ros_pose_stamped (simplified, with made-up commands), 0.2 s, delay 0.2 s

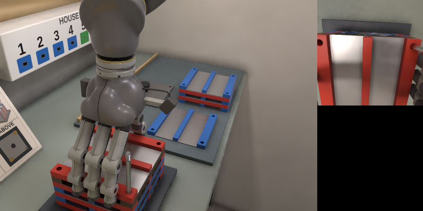R 547 242 107, -1 4 -100, -24 97 4, 152, tips 0 -100 172, 30 83 178, 0 83 178, -30 83 178. Base. Camera 270 530 462, 47 -72 -51, -82 -57 4
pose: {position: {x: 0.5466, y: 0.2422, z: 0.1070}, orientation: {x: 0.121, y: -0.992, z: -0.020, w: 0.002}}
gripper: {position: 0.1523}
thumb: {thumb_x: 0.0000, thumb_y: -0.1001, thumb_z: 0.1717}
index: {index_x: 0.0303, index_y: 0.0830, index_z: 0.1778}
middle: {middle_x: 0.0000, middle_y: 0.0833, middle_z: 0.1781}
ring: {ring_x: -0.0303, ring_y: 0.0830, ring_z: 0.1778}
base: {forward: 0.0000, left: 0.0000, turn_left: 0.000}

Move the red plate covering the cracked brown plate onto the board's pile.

pose: {position: {x: 0.5464, y: 0.2426, z: 0.1168}, orientation: {x: 0.121, y: -0.993, z: -0.014, w: 0.004}}
gripper: {position: 0.1407}
thumb: {thumb_x: 0.0000, thumb_y: -0.0522, thumb_z: 0.1852}
index: {index_x: 0.0303, index_y: 0.0621, index_z: 0.1824}
middle: {middle_x: 0.0000, middle_y: 0.0623, middle_z: 0.1826}
ring: {ring_x: -0.0303, ring_y: 0.0622, ring_z: 0.1823}
base: {forward: 0.0001, left: 0.0000, turn_left: 0.000}
